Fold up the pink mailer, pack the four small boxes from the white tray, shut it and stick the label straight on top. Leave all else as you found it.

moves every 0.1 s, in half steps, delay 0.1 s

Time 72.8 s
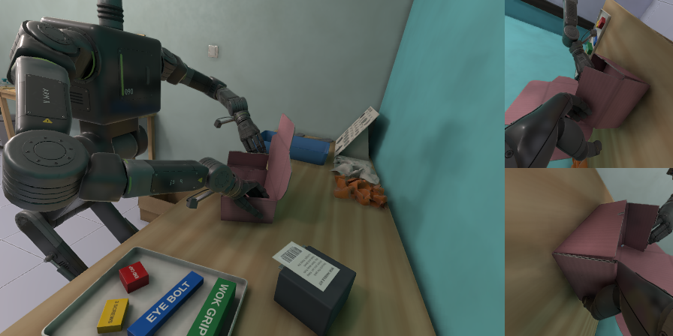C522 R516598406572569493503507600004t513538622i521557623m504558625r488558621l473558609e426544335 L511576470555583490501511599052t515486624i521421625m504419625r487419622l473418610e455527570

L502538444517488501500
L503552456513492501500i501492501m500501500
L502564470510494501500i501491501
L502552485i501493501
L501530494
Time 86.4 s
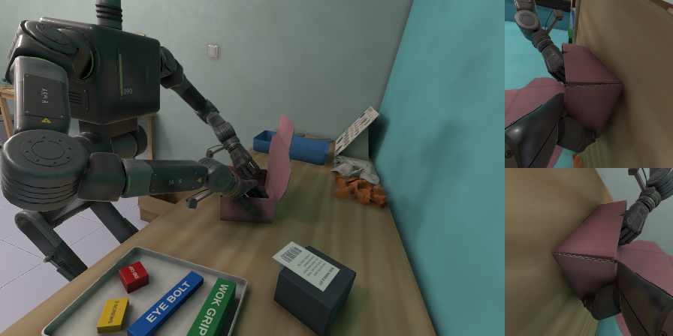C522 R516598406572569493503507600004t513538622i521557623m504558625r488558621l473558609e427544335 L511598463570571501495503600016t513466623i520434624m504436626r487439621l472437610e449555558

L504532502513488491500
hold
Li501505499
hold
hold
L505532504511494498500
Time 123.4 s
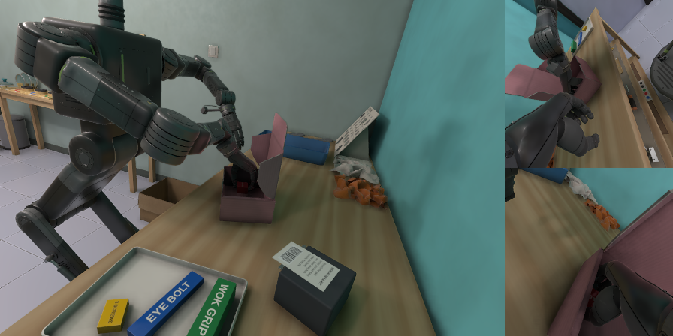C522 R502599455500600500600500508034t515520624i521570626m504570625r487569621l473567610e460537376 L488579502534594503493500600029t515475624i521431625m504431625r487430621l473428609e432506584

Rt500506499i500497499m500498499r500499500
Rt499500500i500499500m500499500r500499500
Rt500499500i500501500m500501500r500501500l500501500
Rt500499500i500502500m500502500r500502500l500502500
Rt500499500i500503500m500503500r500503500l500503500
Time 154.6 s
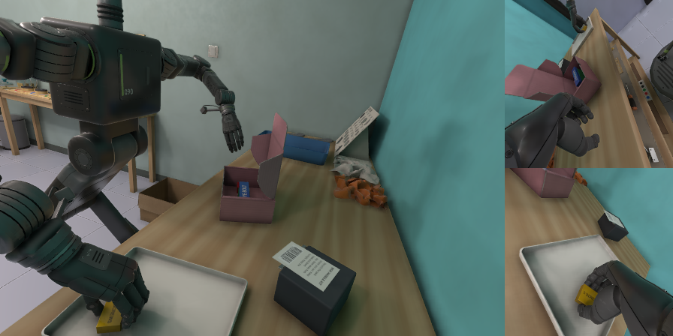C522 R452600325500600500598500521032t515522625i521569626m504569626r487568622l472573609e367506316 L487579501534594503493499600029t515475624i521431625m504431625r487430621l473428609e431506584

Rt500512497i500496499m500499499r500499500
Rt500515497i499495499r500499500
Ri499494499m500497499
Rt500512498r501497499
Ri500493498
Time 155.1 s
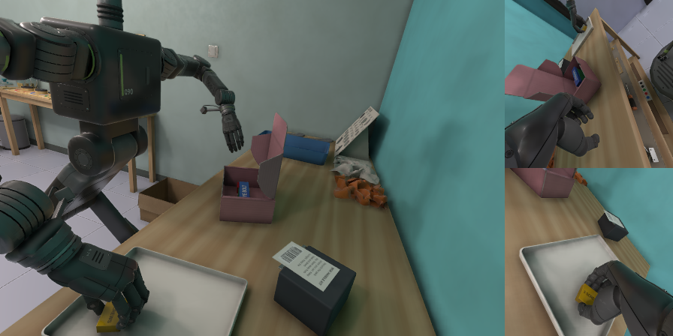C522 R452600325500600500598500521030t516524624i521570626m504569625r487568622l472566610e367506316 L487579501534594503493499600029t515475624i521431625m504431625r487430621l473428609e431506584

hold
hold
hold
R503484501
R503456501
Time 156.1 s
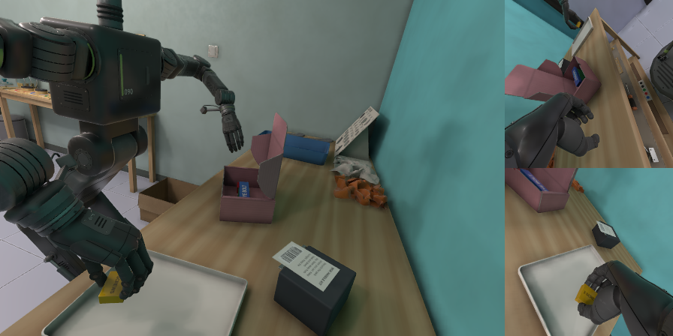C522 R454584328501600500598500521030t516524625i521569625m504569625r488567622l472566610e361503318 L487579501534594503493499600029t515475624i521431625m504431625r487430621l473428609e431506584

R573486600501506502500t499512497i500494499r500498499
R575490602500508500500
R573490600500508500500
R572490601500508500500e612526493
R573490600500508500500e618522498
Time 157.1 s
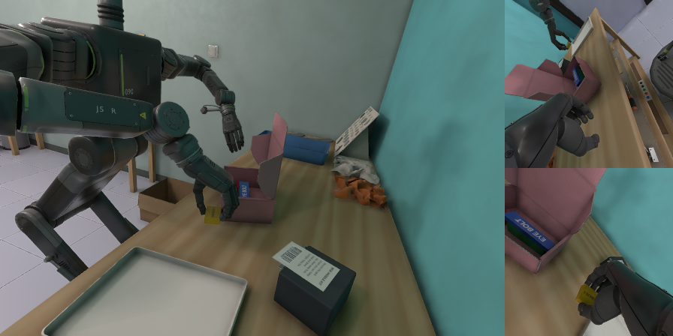C522 R487577375500600500600500510030t515524624i521569625m504569625r487568621l472566610e408514317 L488579501534594503493499600029t515475624i521431625m504431625r487430621l473428609e432506584

R521498619e607522553
R508498621e601520559
R500498623t498511497
R498500620
R499498621
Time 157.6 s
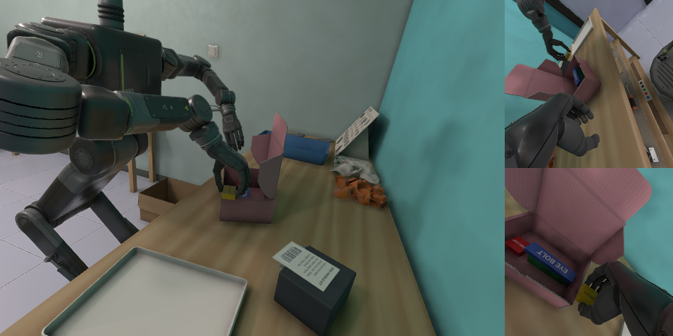C522 R493576403500600500600500508030t515524624i521569625m504569625r487568621l472566610e434519330 L488579502534594503493499600029t515475624i521431625m504431625r487430621l473428609e432506584

R508502621e587520592
R519506619e582518602
R528508618e574516609
R531508615e564518611
R533508614e555514612
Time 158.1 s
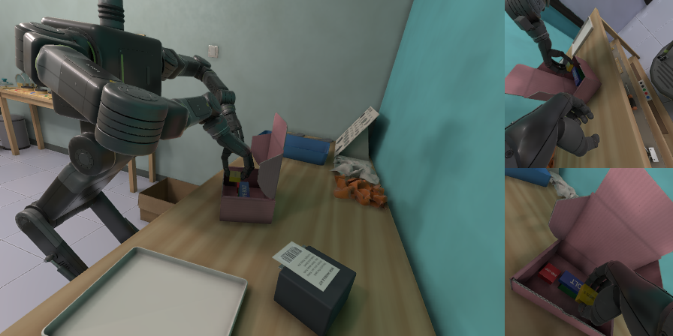C522 R496577433500600500600500508030t514524624i521569625m504569625r487568621l472566610e454525353 L488579502534594503493500600029t515475624i521431625m504431625r487430621l473428609e432506584

R533508614e545512616
R527506590
R513502551
hold
Rt500511498r500498499
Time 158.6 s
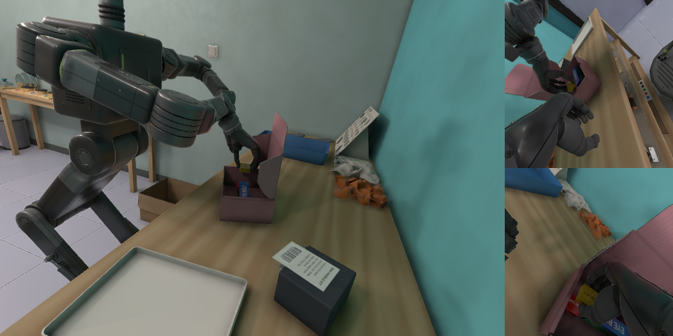C522 R502579456499600499600501508030t514524624i521569625m504569625r487568621l472566610e463527375 L488579502534594503493500600029t515475624i521431625m504431625r487430621l473428609e432506584

hold
hold
hold
R499498498
R498496497
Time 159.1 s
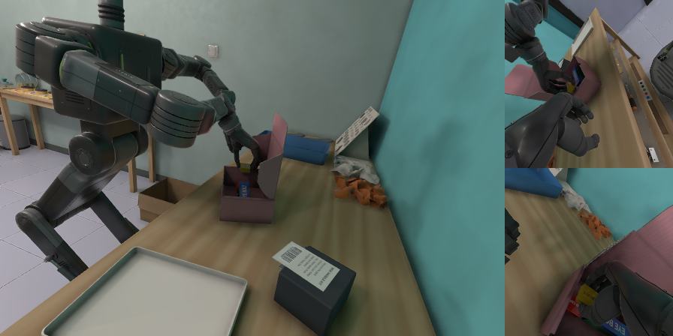C522 R502579456500600500600500508030t514524624i521569625m504569625r487568621l472566610e463527375 L488579502534594503493500600029t515475624i521431625m504431625r487430621l473428609e432506584

hold
hold
hold
R499544498
R499584498500502500500
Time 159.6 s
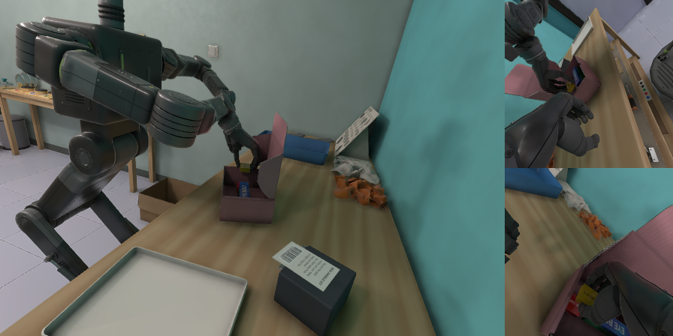C522 R502579456500600500600500508030t514524624i521569625m504569625r487568621l472566610e463527375 L488579502534594503493500600029t515475624i521431625m504431625r487430621l473428609e432506584

R498590497e488546510
R499556498e494524506
R499524498
hold
R499498498
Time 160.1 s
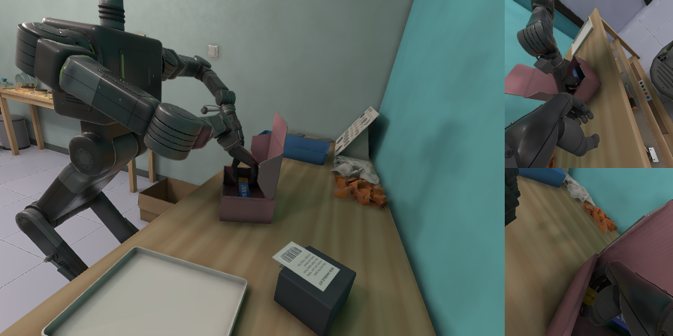C522 R502594456500600500600500507030t514524624i521569625m504569625r487568621l472566610e461535376 L488579502534594503493500600029t515475624i521431625m504431625r487430621l473428609e432506584

hold
hold
Rt501506499i500497499m500499499r500499500
Rt500501500i500500501m500499500r500499500
Rt500499500i500501500m500501500r500501500l500501500
Rt499498500i500502500m500502500r500502500l500502500
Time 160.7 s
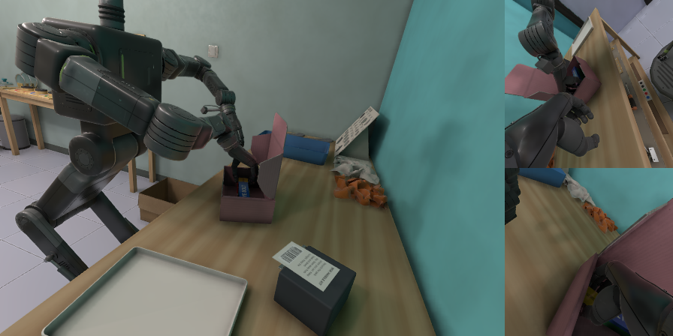C522 R502594456500600500600500507032t515523624i521570626m504569625r487568621l472566610e461535376 L488579502534594503493500600029t515475624i521431625m504431625r487430621l473428609e432506584

Rt500498500m500503500r500503500l500503500
Rt500498500i500503500m500503500r500503500l500504500
Rt500493500i500508500m500508500r500509500l500512500
Rt500490500i500512500m500511500r500512500l500515500
Rr500510500
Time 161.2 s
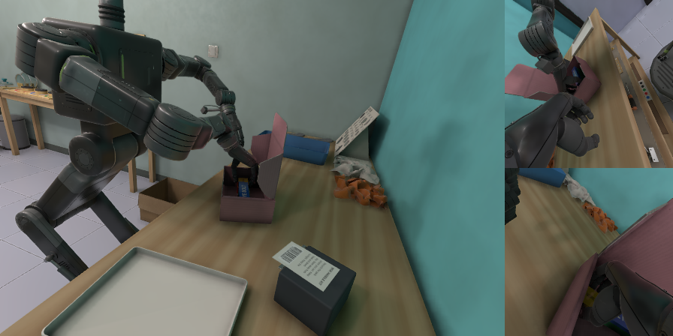C522 R502594456500600500600500507040t515519624i521574626m504574625r487573621l472572610e461535376 L488579502534594503493500600029t515475624i521431625m504431625r487430621l473428609e432506584

Rl500507499
Rl500504500
hold
Rl500501500
hold
R499476498
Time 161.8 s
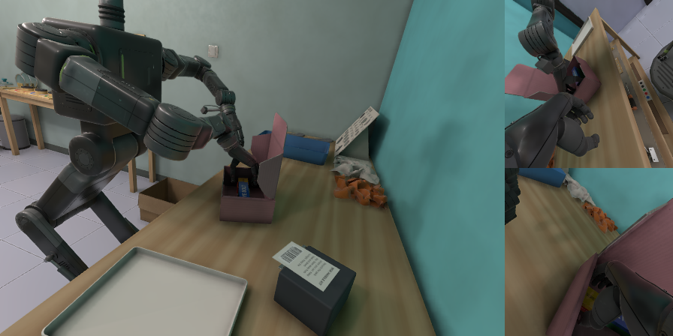C522 R502594456500600500600500507057t515510624i521583625m504583625r487583621l472586610e461535376 L488579502534594503493500600029t515475624i521431625m504431625r487430621l473428609e432506584

R499436498
R497402492
R494390480501500497500e511442476
R489394464e505440463
R486400452500500496500
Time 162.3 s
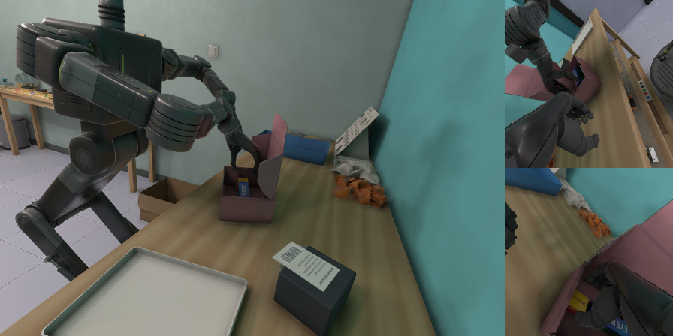C522 R502579454500600500600500507057t515510624i521583626m504583625r487583621l472586609e463528373 L488579502534594503493500600029t515475624i521431625m504431625r487430621l473428609e432506584

R482406443500500496500 L499498477499500498500
R480406439500500493500 L502498440500500493500
R483406440500500493500e483448444 L504498405500500488500
R487406442501500494500e481444448 L506498390500500486500
R497400450501500497500 L507498391501500487500e586578450
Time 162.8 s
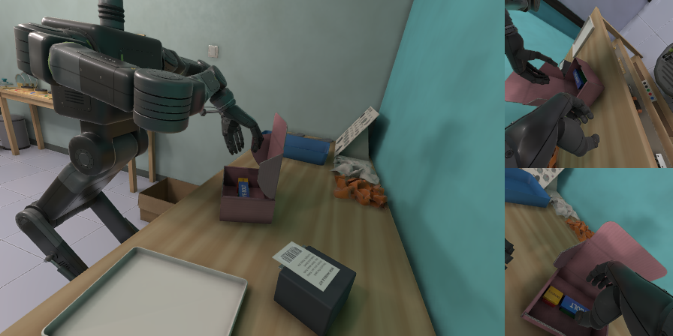C522 R498557442506600500600494507057t515510624i521583625m504583625r487583621l472586609e461516360 L488579493538593503493500600029t515475624i521431625m504431625r487430621l473428609e438512582

R508398464 L505498392501500487500e586578438
R523394480 L506496394500500486500
R537392491499500503500 L505496392500500486500
R552406500499500506500 L506508416501500487500
R573428503500500507500 L509526454
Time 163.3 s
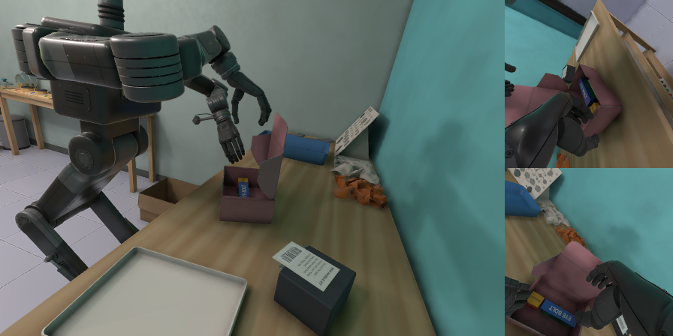C522 R501532434507600500600493507057t515510624i521583625m504583625r487583621l472586609e459502355 L491579467547588503493500600029t515475624i521431625m504431625r487430621l473428609e458532566

R580470506499500510500 L511544488
R570516505 L514550503
R547538503499500506500 L511540502
R521530499 L506520501
R505510497
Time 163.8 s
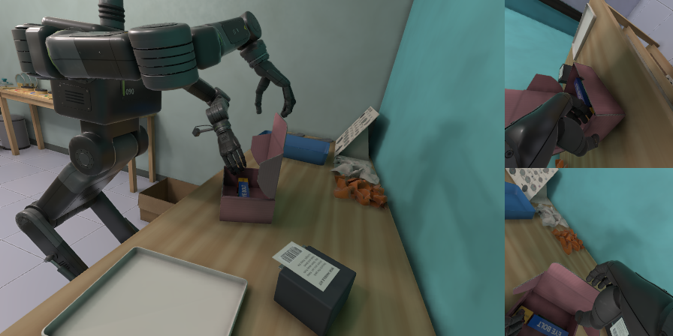C522 R517527436500600500600500507057t515510624i521583625m504583625r487583621l472586609e462499363 L494588462550587504493500600029t515475624i521431625m504431625r487430621l473428609e460539561

R496498498501500497500
hold
hold
hold
L496496498
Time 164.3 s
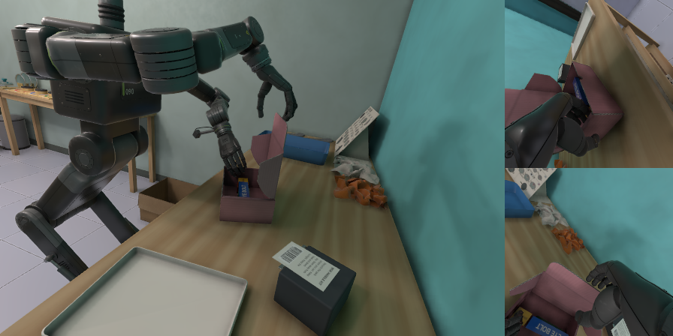C522 R518529435500600500600500507057t515510624i521583625m504583625r487583621l472586609e462500363 L494589462550586504493500600029t515475624i521431625m504431625r487430621l473428609e460540561

hold
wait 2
Rt500497500i500503500m500503500r500503500l500502500 Lt500498500i500502500m500502500r500502500l500502500
Rt500496500m500504500r500504500l501500500 Lt500496500i500505500m500505500r500504500l500504500
Rl500501500 Lt500496500r500504500l500505500
Rl500502500 Lt500496500i500505500m500505500r500504500l500505500
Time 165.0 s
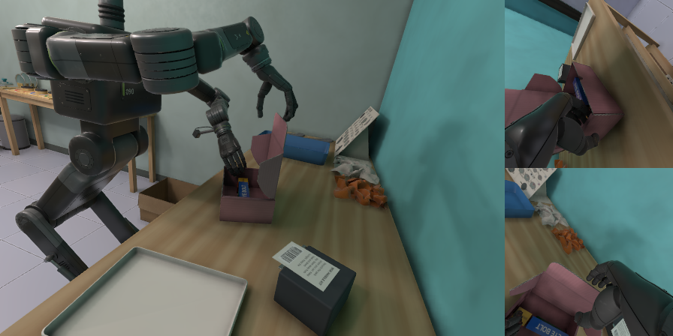C522 R518529435500600500600500507063t515508624i521586626m504586625r487586621l473587609e462500363 L494589462550586504493500600024t515473624i521434625m504434625r487432621l473430610e460540561

Rl500501500 Lt500496500i500505500m500505500r500504500l500505500
Rl500501500 Li500505500m500505500r500504500l500506500
Lt499496500i500505500m500505500r500505500l500506500
Lt499496500i500505500m500505500r500505500l500506500
Lt500496500i500505500m500505500r500505500l500506500
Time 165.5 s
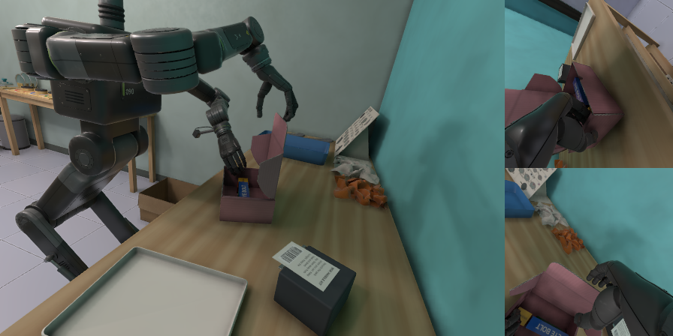C522 R518529435500600500600500507065t515507624i521586626m504587625r487587621l473590609e462500363 L494589461550586504493500600011t515467624i521441625m504442625r487439621l473439610e460540561

Lt500496500i500506500m500499500r500505500l500506500
Lt500498499i500502499m500501499r500507500l500505500
L497498499t501493498i499503498m500502499
Lt501487496i499505497m500504499r500502499
Lt502486496i499506498r501502499
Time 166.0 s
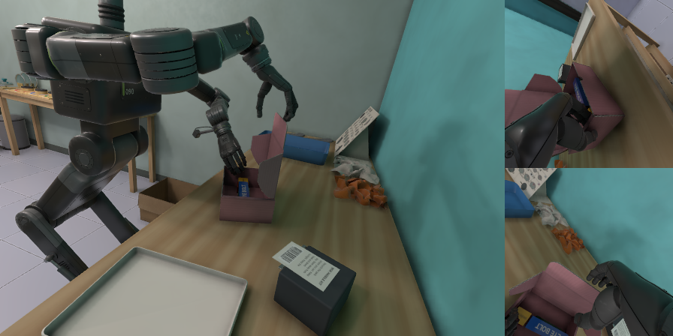C522 R518529435500600500600500507065t515507624i521586626m504587625r487587621l473589609e462500363 L494589461550586504493500600007t515466624i521444625m504444625r487445622l473447610e460540561

R492498498 Lt502486495i500506498m500503499r501503499l500501500
R470498498 Lr501502499
R447502496501500497500e488498474 Lt501487496m500504499r500503499
R431506492501500494500
R426514492501500490500
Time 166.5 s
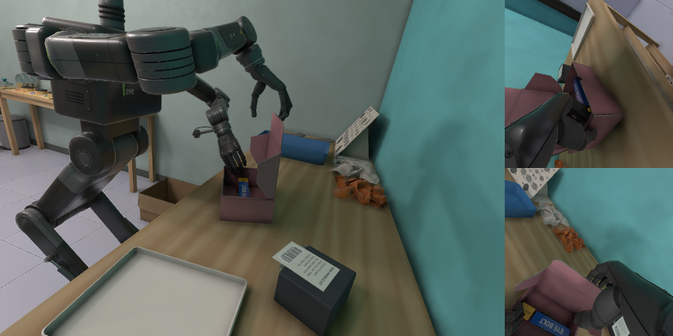C522 R512529435501600500600499507065t515507624i521587625m504587625r487587621l473589609e461500361 L494589462550586504493500600006t515465624i521445625m504444625r487445622l473448610e460540561

R429522493502500485500
R432532494502500480500
R436542493502500480500
R442552494502500480500
R455564496500500478500m501499500
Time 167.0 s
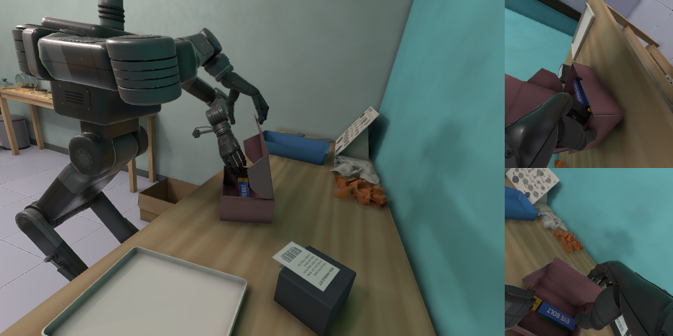C522 R497536434516599501598484507066t515507624i521588625m504588625r487587621l473589609e458504354 L493589461550586504493500600005t515465624i521445625m503445626r487445622l473448610e460540561

R463574495499500477500e490548488 L499498498
R477580498500500474500m501498500e491554494
R489584498502500470500i499496500m500497501e488562496
R506582498504500469500m500496501e486566497
R518576498502500470500i500497500
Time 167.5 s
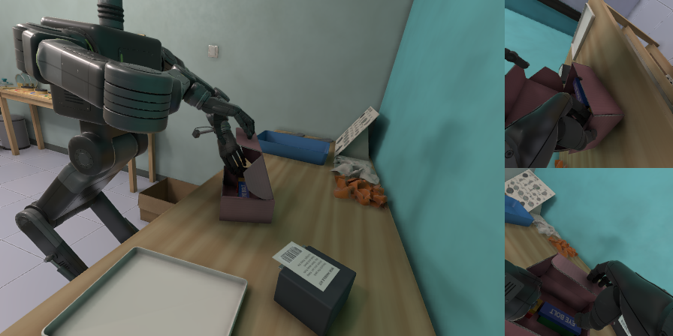C522 R492551434540592503591460506066t515506624i521587625m504589625r487587621l473589609e455515351 L493589461550586504493500600006t515465624i521445625m503444626r487445622l473448610e460540561

R519552500501500483500m500496501
R511530498498500494500m500496501
R504510500
Ri500500501
Rm499499500 Lm501504497r501504498
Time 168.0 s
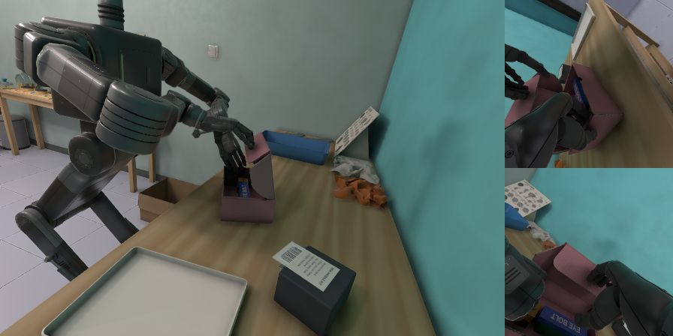C522 R495559434551586504586449506063t515506624i521585625m504585626r487587621l473589609e453524351 L493589461550586504493500600005t515465624i521444625m503444626r487445622l473448610e460540561

R506484498499500510500m499500500 Lt500494498i500503499m500502499r500502499
R508448497497500525500m500502500 Lt500499500i500501500m500500501r500500501
R521416499497500535500i500498500e517422501 Lt500501500i500499500m500499501r500499500l500499500
R534402502497500540500e519410507 Lt500501500i500498500m500498500r500498500l500498500
R547408491498496537500i500501500m500502500 L497482499499500503500t500502500i500498500m500497500r500497500l500497500
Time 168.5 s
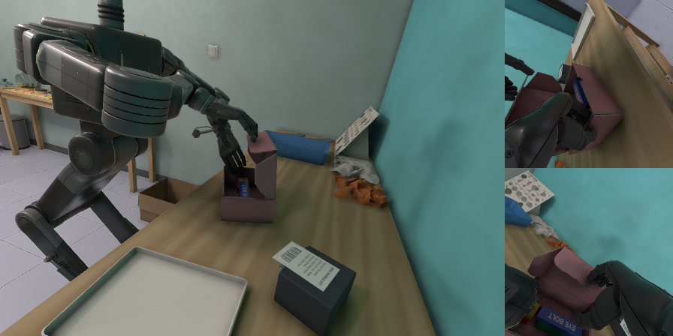C522 R496549434536593502593463507064t515506624i521586626m504586626r487587621l473589609e455517351 L493588461550586504493500600008t515466625i521443626m504443626r487444622l473447610e460540561

R550422470498490534500 L491452496500500507500t500503500i500497500m500497500r500497500l500496500
R544444439501482531500 L486428500499498510500t500508500i500492500m500491500r500492499l499489500
R535462409506474527500 L482420509499496513500t500512500i500487500m500489499r500487499l500482500
R525474391509468525500m500499500 L483436537497492518500t500515500i500483500m500483499r500484500l500483500
R522480386509466525500 L484460575495488522500t500517500i500482500m500486500r500482500l501483500
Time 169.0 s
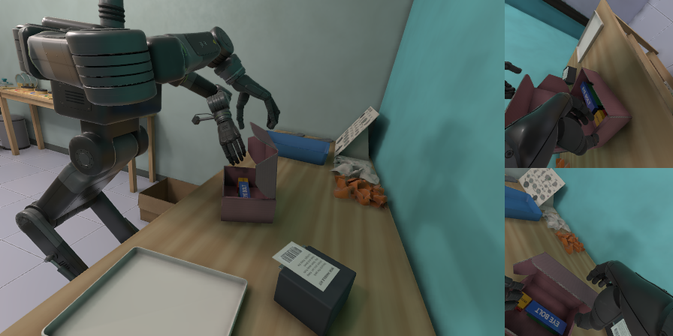C522 R506535422510599505597489520065t515506624i521587626m504587626r487587621l473589609e450504344 L491576463544590503491500600029t514476625i521432626m504432625r487432622l472432610e462535562

R525484394506466525500 L484482605493482526500t501515500i500484500m500485500r501487500l500482499
R527490402506466525500 L482490621491480527500m500489500r500489500
R531502414508466523500 L492488607491478527500
R535518428511466524500 L508486583492476529500r500496500l500499500
R541540445512466523500 L528482551492476531500l500499500
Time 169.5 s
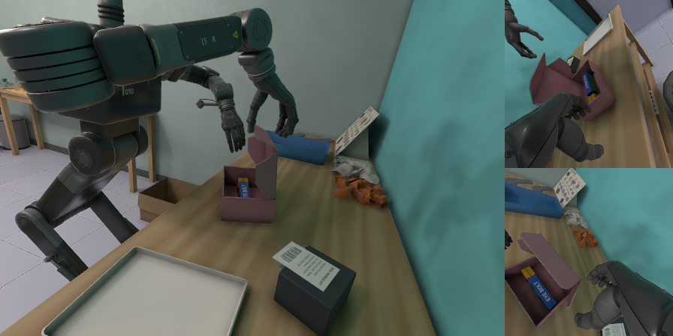C522 R512533398487598512589506546065t515506624i521587626m504587626r487587621l473589609e440506333 L487572486524597502476503597065t515493625i521413626m504414625r487414622l472411609e444516579

R546558464512466523500 L546478523493476533500
R550574478514466522500 L556476502491476534500
R552580488516468521500 L560476490490476533500
R545578493515470519500 L556478488491476530500
R536566494511476514500 L547480489493480523500e542512476
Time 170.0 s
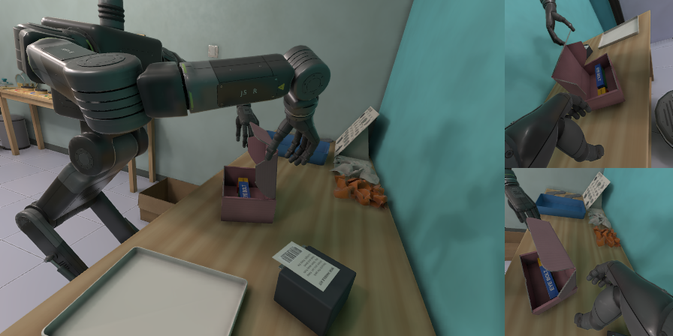C522 R523548392465592517571514569065t515506624i521587626m504587626r487587621l473589609e449513343 L498567490497600497457501590066t515494625i521413626m504413625r487413622l472410609e446515579

R529552493509480511500 L537484491496484519500e535506480
R523544495508484509500 L536484489496486519500
R512528497504488507500 L545484488493482523500
L555480486492478529500
L558480487492474531500
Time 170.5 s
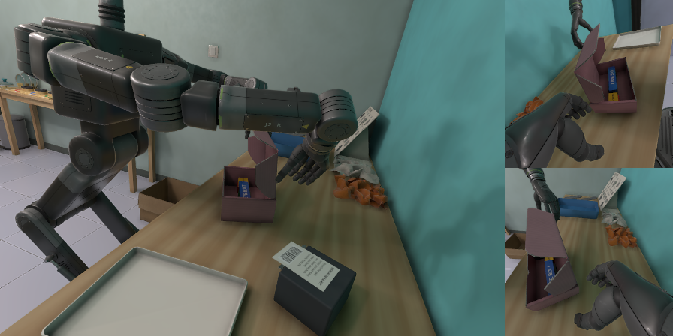C522 R528559392454587517558515580065t515506624i521587626m504587626r487587621l473589609e461515362 L508564487479597490444496583066t515494625i521413626m504413625r487413622l472410609e455518573

L559478484492474531500
L558478487491476530500
L554480487491478527500
L532488491495486518500
R497498499 L511494495
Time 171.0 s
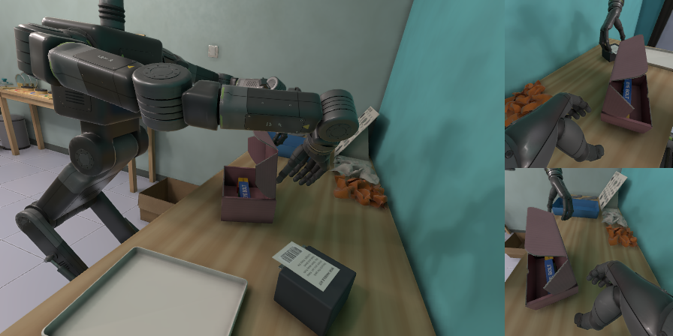C522 R528559391454587517558515580065t515506624i521587626m504587626r487587621l473589609e462515363 L521559484458588477431486571066t515494625i521413626m504413625r487413622l472410609e465521564

hold
hold
hold
hold
R489500531501498494500 L490500459501498494500
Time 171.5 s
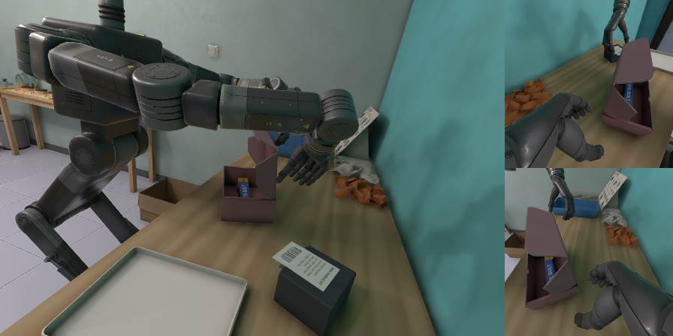C522 R528559391454587517558515580065t515506624i521587626m504587626r487587621l473589609e462515363 L522559484457587476431485570066t515494625i521413626m504413625r487413622l472410609e467521563

R477500564501496487500e474522455 L480500420502496489500
R467502585 L475500390501496490500
R467500583 L482498393500498493500e538506455
R475500573502500499500 L486500412
R482498557 L492500436
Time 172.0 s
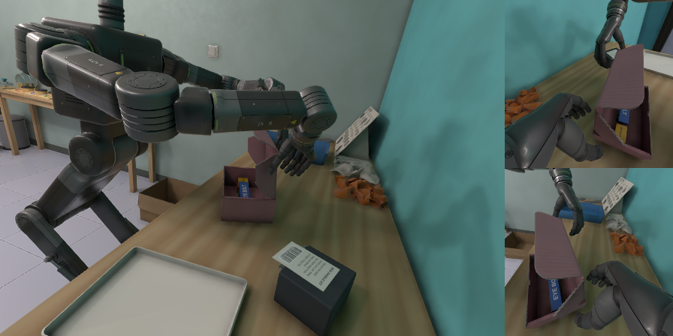C522 R524559407459590516558512581065t515506624i521587626m504587626r487587621l473589609e458519356 L519559465463590476429489569066t515494625i521413626m504413625r487413622l472410609e472523557

R481500541502500496500 L489502457501498497500
R476502532501500494500 L483502466500498493500t500499500
R469506518501500487500t501502500 L472504478500500486500
R464510504503500482500i500500499 L465510487502500480500
R462514496504500476500t502502500 L461514494502500477500
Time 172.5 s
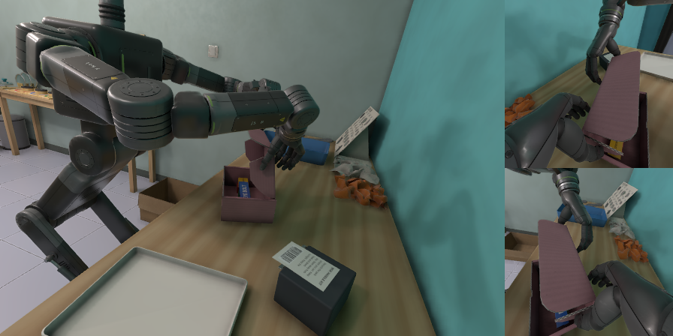C522 R519560415464592517558508581066t514505624i521587626m504587626r487587621l473589609e455522354 L515560456468592476428493569067t515495625i521413626m504413625r487413622l472410609e475524552

R461518494503502475500t502502500 L461518494503500475500t501497500
R456524495503502467500t502502500 L457524496504500469500
R452530495502500463500 L452532495502500463500i500501500m500501500r500505500l500505500
R449536495505500459500e427530442 L450536496503500460500t500493500i500504500m500502500r500506500l500506500
R452540495505500459500i500499501 L452540495505500459500i500505500
